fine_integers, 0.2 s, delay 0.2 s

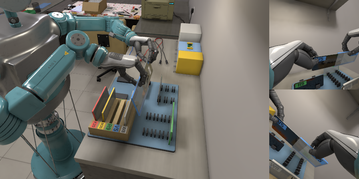R 611 -75 203, 44 5 -90, 89 13 44, 2, tips 17 39 122, 22 56 123, 5 56 121. L 603 91 189, 42 -72 -55, -85 -10 -52, 0, tips 17 -44 121, 24 -57 124, 5 -55 121. Base. Camera 751 -537 586, -24 72 -65, 95 31 0
61064,-7455,20278,18264,21141,4804,155,1714,3941,12245,2239,5636,12338,494,5556,12135,60318,9137,18937,17138,-19830,13939,0,1735,-4361,12053,2397,-5651,12406,502,-5486,12136,0,0,0

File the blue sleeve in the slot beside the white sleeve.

61070,-7488,20302,18267,21145,4818,0,1863,5642,11501,2123,4748,11967,501,4876,11728,60761,3298,18939,17151,-19822,13951,0,1873,-5956,11259,2226,-4795,12068,499,-4727,11725,1,-11,0
